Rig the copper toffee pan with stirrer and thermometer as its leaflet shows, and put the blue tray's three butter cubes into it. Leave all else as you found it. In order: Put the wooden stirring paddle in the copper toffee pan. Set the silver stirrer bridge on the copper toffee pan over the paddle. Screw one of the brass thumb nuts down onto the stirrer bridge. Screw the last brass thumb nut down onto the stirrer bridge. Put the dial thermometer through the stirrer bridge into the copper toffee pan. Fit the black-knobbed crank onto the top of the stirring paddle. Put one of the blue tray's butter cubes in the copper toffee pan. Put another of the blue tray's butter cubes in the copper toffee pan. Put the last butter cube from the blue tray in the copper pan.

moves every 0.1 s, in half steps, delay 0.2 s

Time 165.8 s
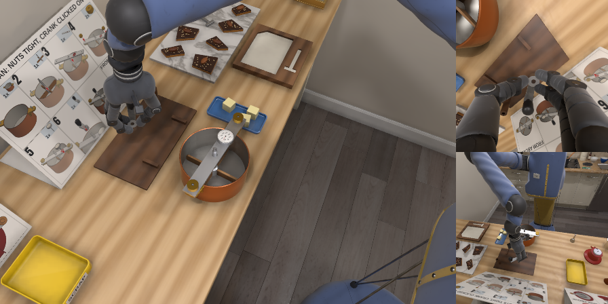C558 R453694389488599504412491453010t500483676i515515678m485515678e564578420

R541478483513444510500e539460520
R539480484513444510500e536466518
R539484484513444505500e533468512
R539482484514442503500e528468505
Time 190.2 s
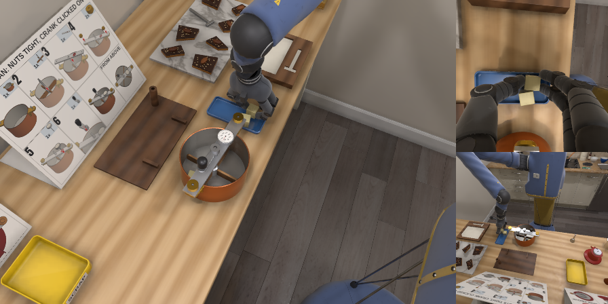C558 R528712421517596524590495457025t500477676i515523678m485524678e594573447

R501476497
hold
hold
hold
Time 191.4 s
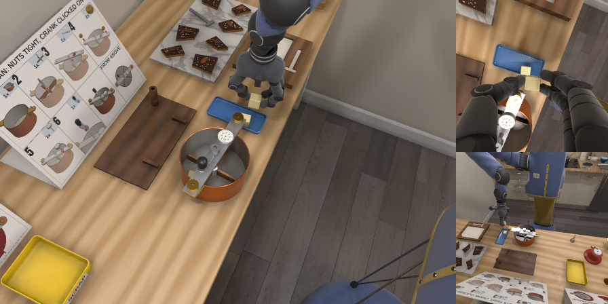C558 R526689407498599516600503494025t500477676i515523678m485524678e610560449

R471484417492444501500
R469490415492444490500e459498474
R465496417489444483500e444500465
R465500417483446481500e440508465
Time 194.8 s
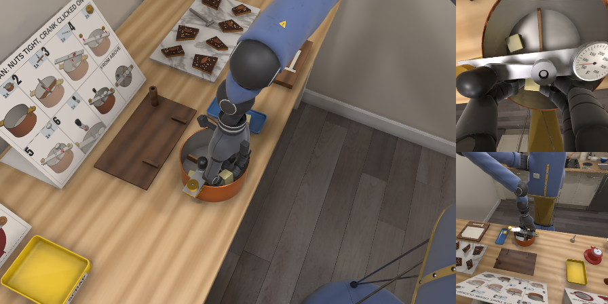C558 R507709363497600491563509577025t500477676i515523678m485524678e581574437

Rt500498500i500502500m500502500
Rt500497500i500503500m500503500
Rt500497500i500503500m500503500
Rt500497500i500503500m500502500
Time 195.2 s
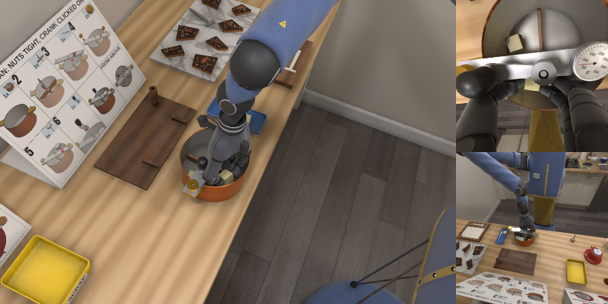C558 R507709363497600491563509577029t500474677i515525678m485526678e581574437

Rt500497500
Rm500501500
hold
hold
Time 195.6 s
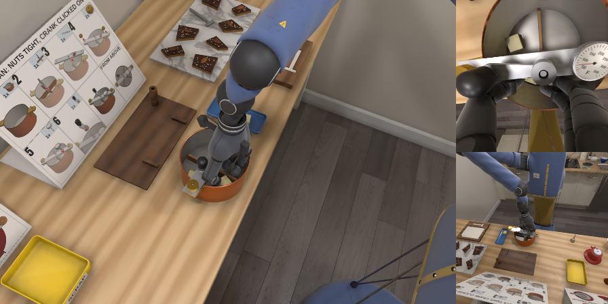C558 R507709363497600491563509577036t500470677i515528678m485528678e581574437

hold
R501472497t500497500i500503500m500503500
R501446497
R501428497i500503500
R503422501e528456495
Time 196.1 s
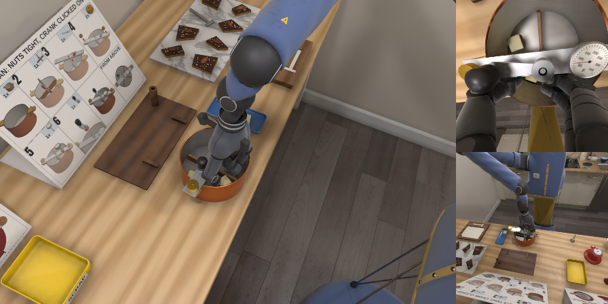C558 R507702363496599491563509577041t500468677i515530678m485531678e583571437

R511422517504510498500
R522428536507522497500
R526448563513536499500
R529472583516548502500e545480520
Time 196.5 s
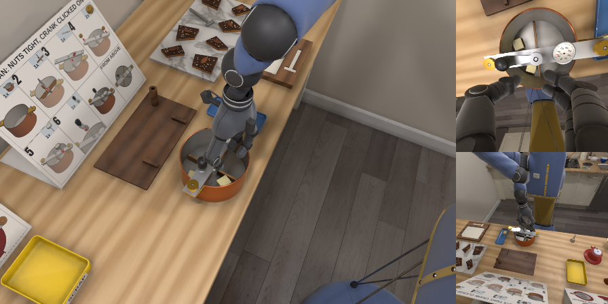C558 R509687367496600493569507572042t500467677i515531678m485531678e592560437

R525490589517552504500e539490520
R517498586515554505500e529496516
R512506584515554500500
R509514583516554496500
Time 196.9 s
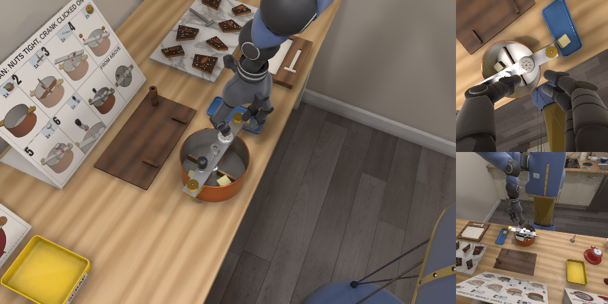C558 R515684387493600506591504540042t500467677i515532678m485531678e601557442

R512526580517554493500
R516540574518552490500
R519558561520548490500e453528487
R521570545521544493500e447532483
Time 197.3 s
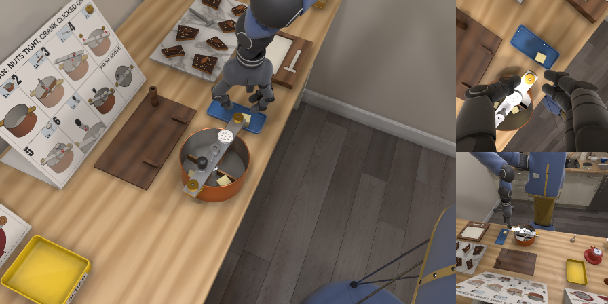C558 R518690405503598517600497501042t500467677i515532678m485531678e599561443

R520566526518530497500
R515552511510516498500
R509528501504508500500
hold
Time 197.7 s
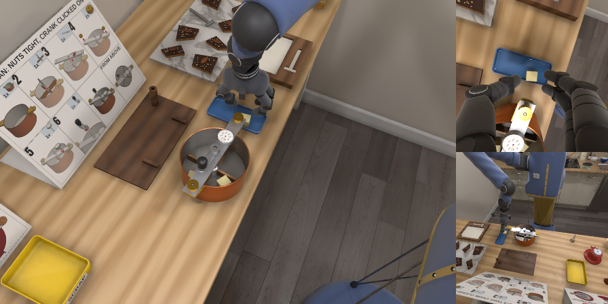C558 R522704413512596526597494477042t500467677i515532678m485531678e591567441

hold
hold
hold
hold
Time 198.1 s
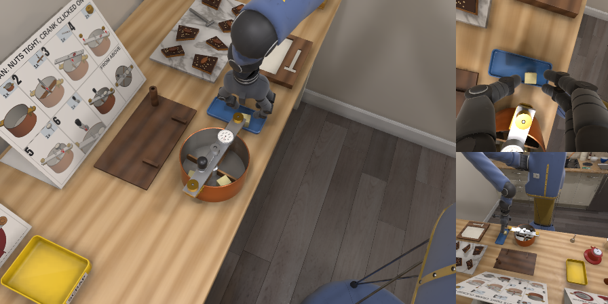C558 R522705413512596527597495475042t500467677i515532678m485531678e590568441

R500512500
R498524501
R497522499
R497514499
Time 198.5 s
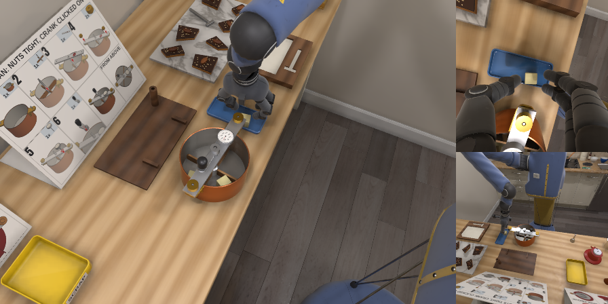C558 R522708413512596527597495475042t500467677i515532678m485531678e589570441

R501516497
R503524497
R501524497
R499518498
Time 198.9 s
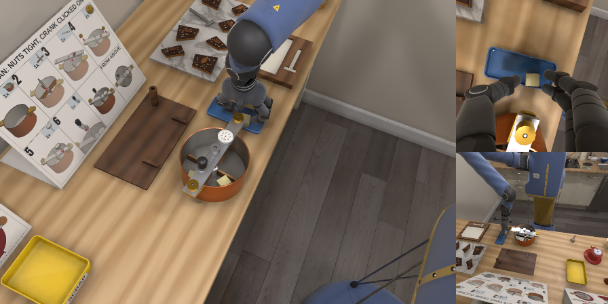C558 R522714413512596527597495475042t500467677i515532678m485531678e588573442

R501512497
R503512497
hold
hold
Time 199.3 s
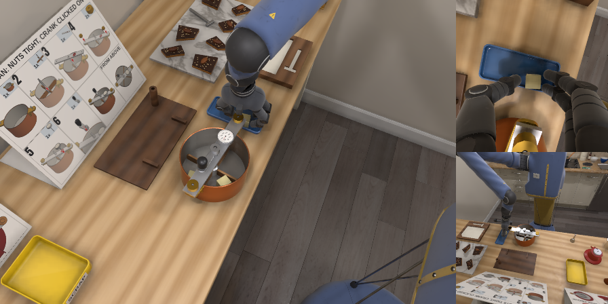C558 R522717414512596527597495475042t500467677i515532678m485531678e586576442

hold
Rt500505500i500495500m500495500
hold
Rt500505500i500495500m500495500
Rt500505500i500495500m500495500
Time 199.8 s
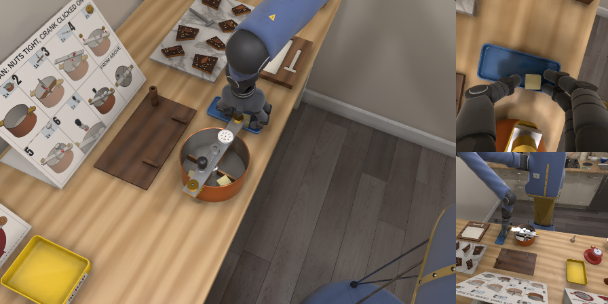C558 R522717414512596527597495475038t500469677i515530678m485529678e586576443

Rt500505500i500495500m500495500
Rt500505500i500495500m500495500
Rt500502499i500499499m500499499
Rt500505498i500497499m500497499
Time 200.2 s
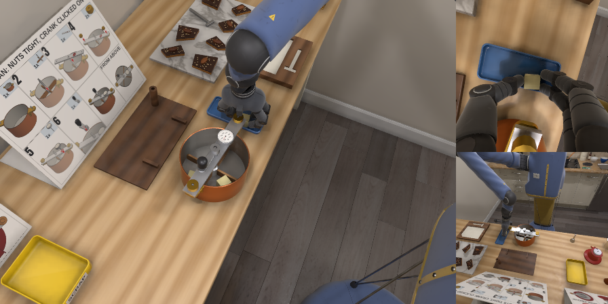C558 R522717414512596527597495475028t500474677i515525679m485524678e586576443

Rt500508497i500494498m500495498
Rm500494498
Rt500508497i500493498
hold
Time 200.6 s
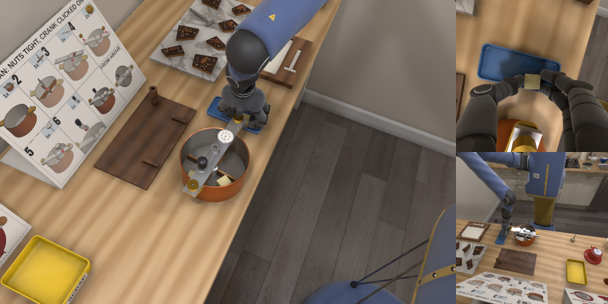C558 R522717414512596527597495475027t500475677i515525678m485524678e586576443

hold
R499490498
R499482498
R501470497e504484494
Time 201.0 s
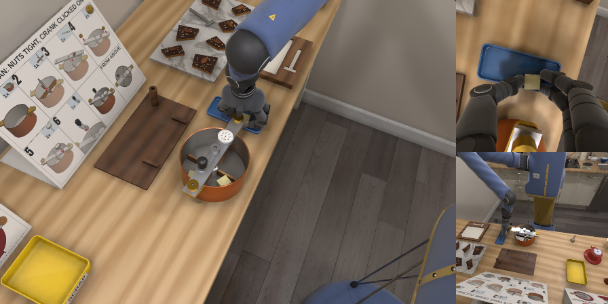C558 R521716414512596527597495475027t500475676i515524678m485524678e586576443

R503462497e508478494
R500460496e509480496
R499464498
R500478500
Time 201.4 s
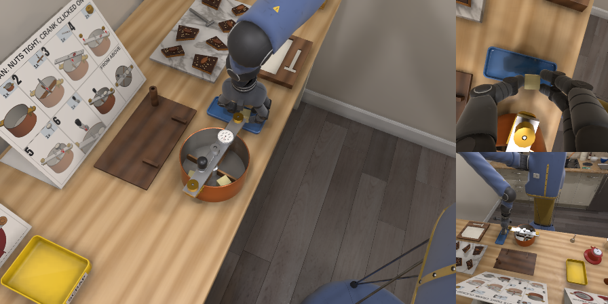C558 R521709413511596527597495476027t500475676i515524678m485524678e589571441

hold
R501498497
hold
R500492496500504500500
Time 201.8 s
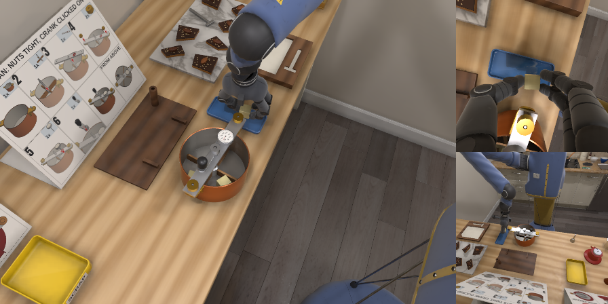C558 R521707414512596527597495475027t500475676i515524678m485524678e590569441

R500470496502514504500
R500446496501526508500
R500434494501538513500e530458494
R496432491501548517500e530444483
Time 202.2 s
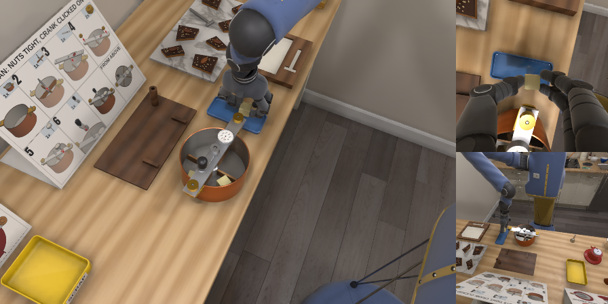C558 R521701413511596526594498465027t500475676i515524678m485524678e592567442

R492436486501552517500e527462493
R489446483501554517500e519486505
R480460478499554518500e509500505
R472470470498554516500e496506500
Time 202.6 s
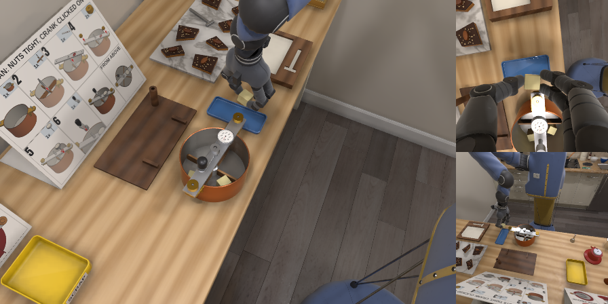C558 R520688411507597523573510432027t500475676i515524678m485524678e598558440

R470480465499554513500e484506492
R467488462499554513500e477488475
R466494460498554512500e473490472
R468496461498554510500e471510484
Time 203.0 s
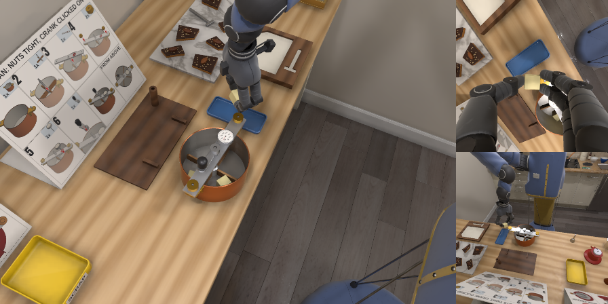C558 R513684404505598519537516409027t500475676i515524678m485524678e596556437

R468500461498556510500e468522492
R467502464499556509500
R466502460499556507500
R465502454499556507500e462510472
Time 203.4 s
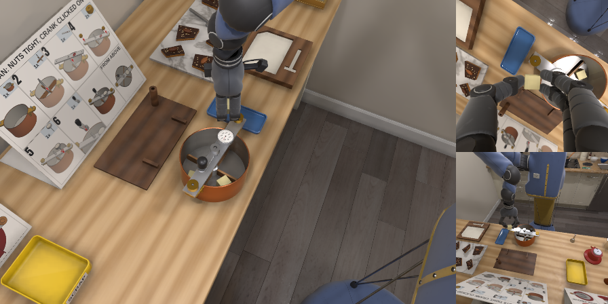C558 R505684396505599516494516401027t500475676i515524678m485524678e589558433

R463502453500556506500e463494459
R463504453500552506500e460508467
R469514457498544505500e463528485
R474520465498532505500
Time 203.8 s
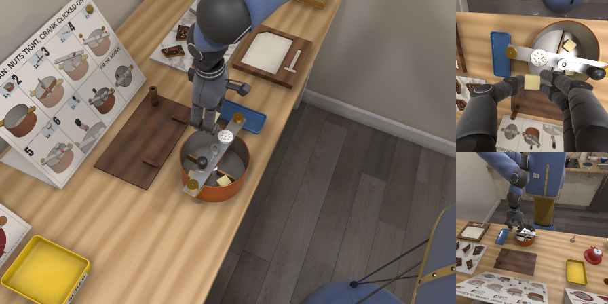C558 R496686385507599512450514415027t500475676i515524678m485524678e580560425

R487516479499516503500
hold
R500496496
hold
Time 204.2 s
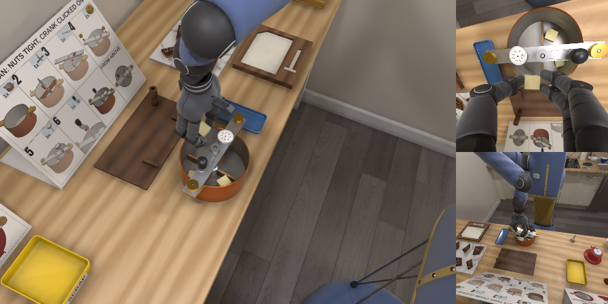C558 R493689382507599511440513421027t500475676i515524678m485524678e576564424

hold
hold
R503512497501498502500
R505524496502498504500
R505522496502498504500
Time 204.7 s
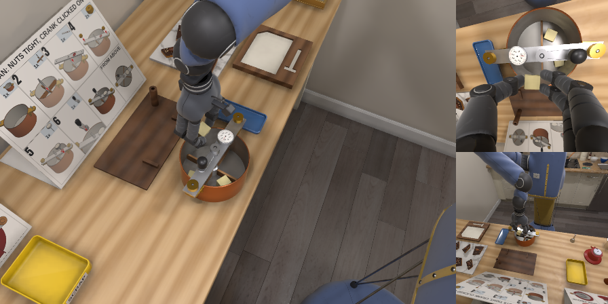C558 R493689382506599511441512420027t500475676i515524678m485524678e576564425

R503514497
R503522497501498502500
R501534497
R501540497e486526504
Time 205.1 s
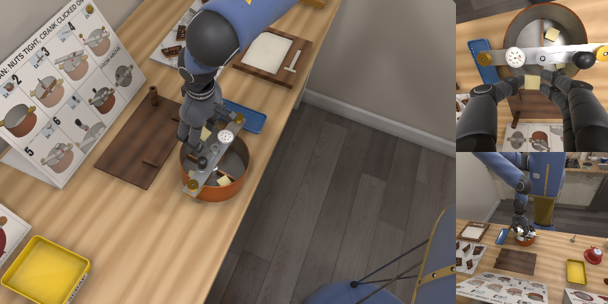C558 R494695382504599512442512420027t500475676i515524678m485524678e575567426

R501542497e486526502
R501534497e489524505
R501524497e492522506
R501520497e491518504
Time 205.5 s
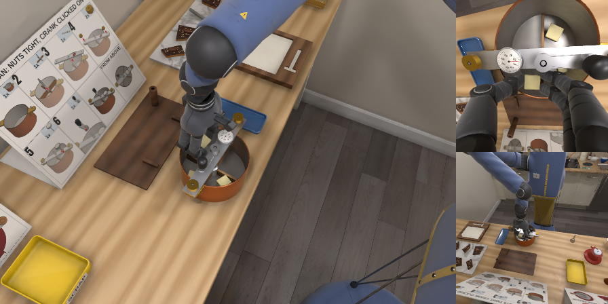C558 R494704382504599512442512419027t500475676i515524678m485524678e572572427

R501518497
R501508497
hold
hold
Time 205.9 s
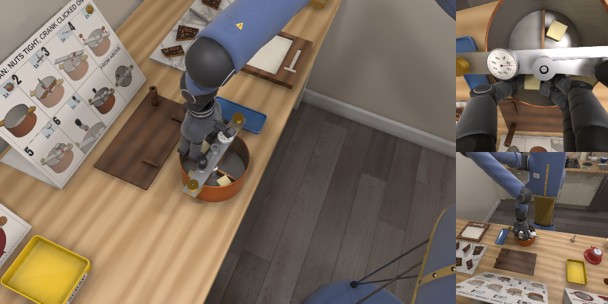C558 R494709382504599512442512419027t500475676i515524678m485524678e571575427

Rt500505499i500494498m500495499
Rt500502500i500498500m500498500
Rt500499500i500501500m500501500
Rt500498500i500503500m500502500
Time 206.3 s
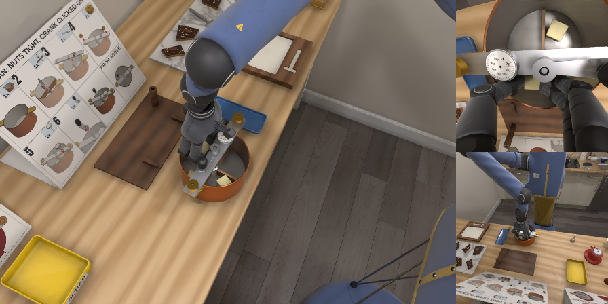C558 R494709382504599512442512419027t500475677i515524678m485524678e571575427

R500498496t500497500i500504500m500504500
hold
R501498497m500502500
Rt500499500
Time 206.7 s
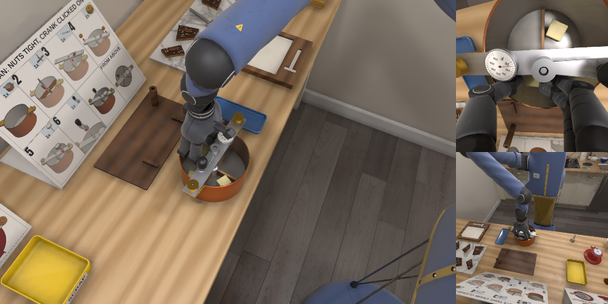C558 R494709382504599512442512419034t500472677i515528678m485528678e571575427

Rt500499500
hold
hold
R501470497
R501442497
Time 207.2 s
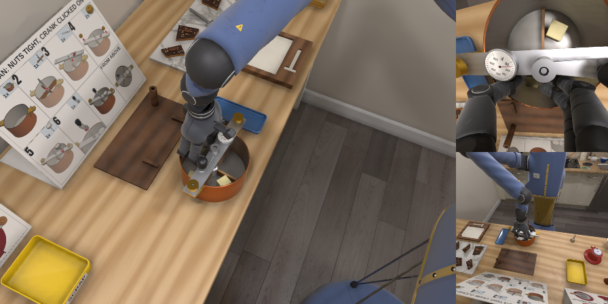C558 R494709382504599512442512419036t500471677i515529678m485528678e571575427

R501424497e521460493
R503418497500500500500e526456494
R512408493499500507500e542452508
R531406485497500514500e563450526
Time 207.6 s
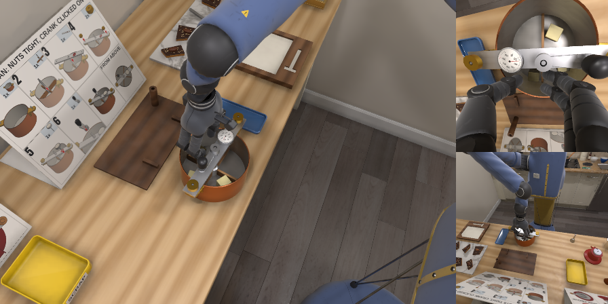C558 R494696382503599512442511419036t500471677i515529678m485528678e576566426

R563418474499498522500
R589436465497498529500
R598444461495498530500e606476562
R598444459496498526500e600474547
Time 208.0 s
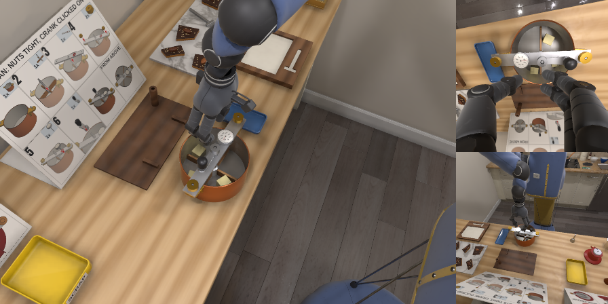C558 R503678378489599511442502419036t500471677i515529678m485528678e595556436

R593444459496498521500e592476537
R588444461497500519500e586478533
R569454469497500512500e568484523
R551468476497498508500e549490514
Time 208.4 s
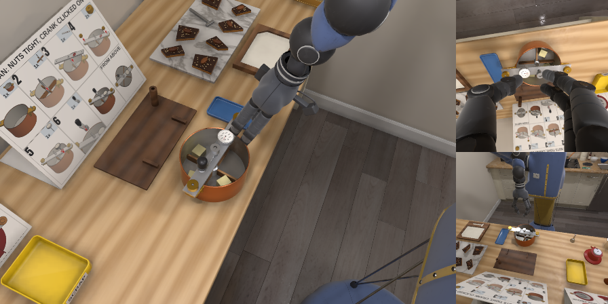C558 R524665369469595508444488418036t500471677i515529678m485528678e616549443

R527484487
hold
hold
hold
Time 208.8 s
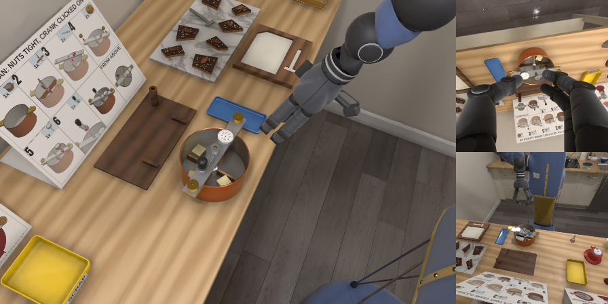C558 R533660366463593507445484418036t500471677i515529678m485528678e622546445

hold
R503496497
hold
hold
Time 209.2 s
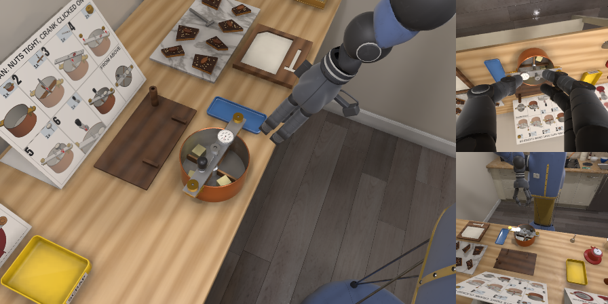C558 R533660366464593506445484418036t500471677i515529678m485528678e622546445

hold
hold
hold
hold
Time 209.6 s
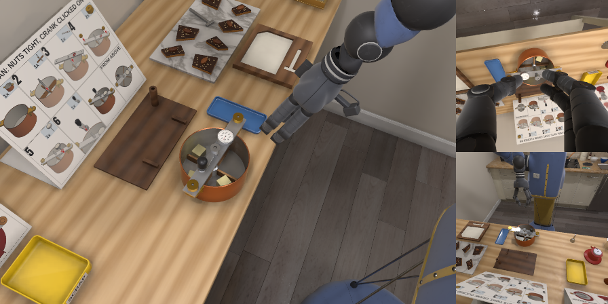C558 R533660366464593506445484418036t500471677i515529678m485528678e622546445

hold
hold
hold
hold
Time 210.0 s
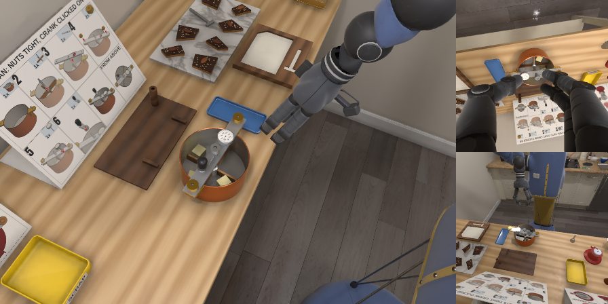C558 R533660366464593506445484418036t500471677i515529678m485528678e622546445

done
